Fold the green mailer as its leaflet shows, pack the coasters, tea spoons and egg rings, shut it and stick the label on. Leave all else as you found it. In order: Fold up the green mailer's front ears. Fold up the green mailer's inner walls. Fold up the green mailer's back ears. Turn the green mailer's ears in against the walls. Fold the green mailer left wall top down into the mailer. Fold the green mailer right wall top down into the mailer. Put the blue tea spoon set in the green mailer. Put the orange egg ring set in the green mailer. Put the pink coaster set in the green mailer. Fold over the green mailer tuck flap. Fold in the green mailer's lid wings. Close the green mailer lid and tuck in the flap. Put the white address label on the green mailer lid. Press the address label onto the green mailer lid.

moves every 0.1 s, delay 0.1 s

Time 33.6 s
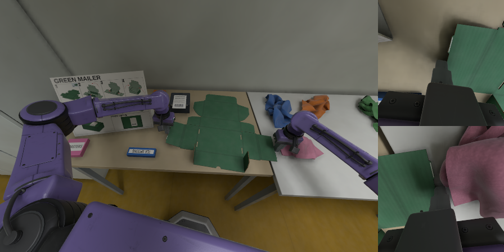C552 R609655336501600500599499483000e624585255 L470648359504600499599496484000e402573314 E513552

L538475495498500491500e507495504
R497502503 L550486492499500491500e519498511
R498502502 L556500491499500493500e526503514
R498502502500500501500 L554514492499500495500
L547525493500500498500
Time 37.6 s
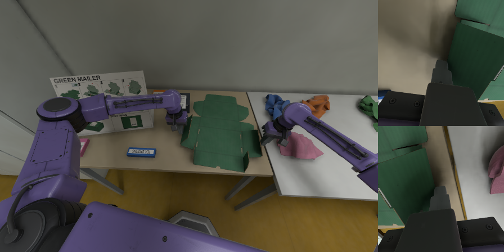C552 R588644339485599502597515483000e622583259 L490644356516599497597484484000e410572318 E513552

R512490500 L488490504
R525499507500500499500 L477498515500500501500e489504495
R528503518499500496500e492504513 L477503525501500503500
R524508533499500494500 L485508538501500506500
R518510544499500493500 L495510547501500508500
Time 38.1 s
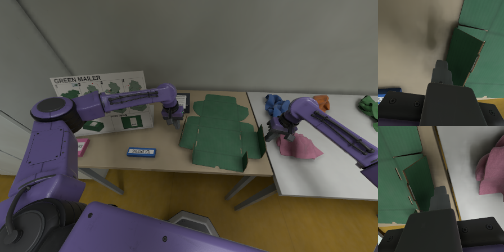C552 R596643345487599502598513483000e620583262 L483642364513599498598487484000e409573318 E513552

R509510550499500492500 L507510550501500508500
R500511550499500491500 L516511547502500508500
R491515540499500492500 L521515535502500507500
R486519528500500494500e462510529 L521519522502500506500e546515507
R489523515 L515523511
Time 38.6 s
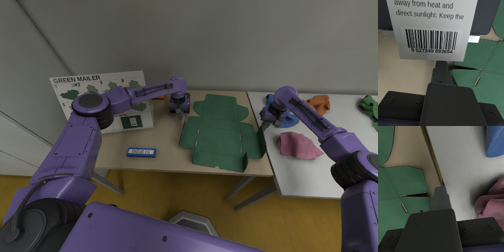C552 R596649364498600499599502483000e601584281 L489649382501600499599499484000e432576323 E513552

R495523506501500498500 L508522504
R499515501 L502515501
R499507500
L501501500
hold
